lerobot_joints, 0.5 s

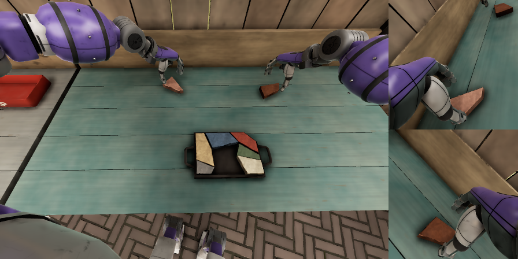R joints 99 33 -81 59 86 -46 -12, 683 -170 66, 2 1 -100, 83 56 2, 81, tips 16 -1 124, 23 94 125, 7 94 125, -10 41 66. L joints 111 53 -104 86 83 -33 7, 602 233 62, 2 -1 -100, -87 50 -2, 64, tips 15 -7 125, 24 -86 125, 7 -86 126, -10 -40 66. Torso joints 430. Base. Head 15 60. Camera 151 17 476, 48 13 -86, 26 -97 0
{"right_j1.pos": 99.4, "right_j2.pos": 33.2, "right_j3.pos": -80.6, "right_j4.pos": 59.0, "right_j5.pos": 85.6, "right_j6.pos": -45.6, "right_j7.pos": -12.3, "right_grip.pos": 84, "right_thumb_x.pos": 15.5, "right_thumb_y.pos": -1.5, "right_thumb_z.pos": 124.2, "right_index_x.pos": 23.4, "right_index_y.pos": 94.3, "right_index_z.pos": 125.3, "right_middle_x.pos": 6.7, "right_middle_y.pos": 94.0, "right_middle_z.pos": 125.3, "right_ring_x.pos": -9.9, "right_ring_y.pos": 40.6, "right_ring_z.pos": 65.9, "left_j1.pos": 110.8, "left_j2.pos": 53.5, "left_j3.pos": -104.4, "left_j4.pos": 86.4, "left_j5.pos": 83.3, "left_j6.pos": -33.1, "left_j7.pos": 6.9, "left_grip.pos": 67, "left_thumb_x.pos": 14.9, "left_thumb_y.pos": -7.1, "left_thumb_z.pos": 124.6, "left_index_x.pos": 24.0, "left_index_y.pos": -86.1, "left_index_z.pos": 125.5, "left_middle_x.pos": 6.7, "left_middle_y.pos": -85.9, "left_middle_z.pos": 125.8, "left_ring_x.pos": -9.9, "left_ring_y.pos": -40.3, "left_ring_z.pos": 66.1, "t1.pos": 430.3, "forward.pos": 0.0, "left.pos": 0.0, "turn_left.pos": 0.0, "pan.pos": 15.1, "tilt.pos": 59.9}

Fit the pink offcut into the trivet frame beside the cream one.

{"right_j1.pos": 99.4, "right_j2.pos": 33.2, "right_j3.pos": -80.6, "right_j4.pos": 58.9, "right_j5.pos": 85.6, "right_j6.pos": -45.6, "right_j7.pos": -12.4, "right_grip.pos": 84, "right_thumb_x.pos": 15.5, "right_thumb_y.pos": -1.5, "right_thumb_z.pos": 124.2, "right_index_x.pos": 23.4, "right_index_y.pos": 94.3, "right_index_z.pos": 125.3, "right_middle_x.pos": 6.7, "right_middle_y.pos": 94.2, "right_middle_z.pos": 125.3, "right_ring_x.pos": -9.9, "right_ring_y.pos": 40.6, "right_ring_z.pos": 66.0, "left_j1.pos": 107.3, "left_j2.pos": 51.3, "left_j3.pos": -106.6, "left_j4.pos": 82.8, "left_j5.pos": 82.8, "left_j6.pos": -28.0, "left_j7.pos": 6.3, "left_grip.pos": 49, "left_thumb_x.pos": 14.9, "left_thumb_y.pos": -13.8, "left_thumb_z.pos": 124.6, "left_index_x.pos": 24.0, "left_index_y.pos": -76.4, "left_index_z.pos": 125.5, "left_middle_x.pos": 6.7, "left_middle_y.pos": -74.6, "left_middle_z.pos": 125.9, "left_ring_x.pos": -9.9, "left_ring_y.pos": -40.3, "left_ring_z.pos": 66.2, "t1.pos": 430.4, "forward.pos": -0.2, "left.pos": 0.2, "turn_left.pos": 0.0, "pan.pos": 15.1, "tilt.pos": 59.7}
